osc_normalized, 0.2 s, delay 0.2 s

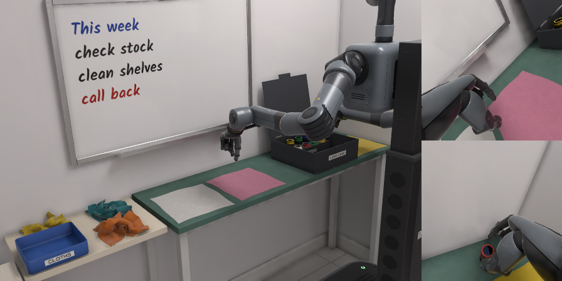R 586 -365 50, 35 27 -90, 70 -71 6, 28, tips 16 16 124, 26 77 125, 6 44 75, -13 40 66. L 417 448 142, 2 -1 -100, -98 20 -2, 20, tips 17 -21 124, 26 -71 125, 6 -44 75, -13 -40 67. Base. Camera -890 1463 740, 78 -54 -30, -58 -81 -5

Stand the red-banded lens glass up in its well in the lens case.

[0.001, 0.000, -0.035, 0.000, 0.000, 0.000, 0.43, 0.000, 0.000, 0.000, 0.000, 0.000, 0.000, 0.000, 0.000, 0.000, 0.000, 0.000, 0.000, 0.000, 0.000, 0.000, 0.000, 0.000, 0.000, 0.59, 0.000, 0.000, 0.000, 0.000, 0.000, 0.000, 0.000, 0.000, 0.000, 0.000, 0.000, 0.000, 0.000, 0.000, 0.000]
